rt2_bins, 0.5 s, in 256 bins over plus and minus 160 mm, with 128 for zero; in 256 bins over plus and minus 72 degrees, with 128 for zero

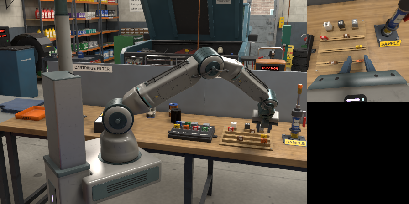R 756 -123 83, 46 37 -81, 63 -78 0, 38. Base. Camera -470 -1030 615, 53 80 -27, 83 -56 0

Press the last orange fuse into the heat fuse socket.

0 130 124 115 128 128 128 166 128 128 128
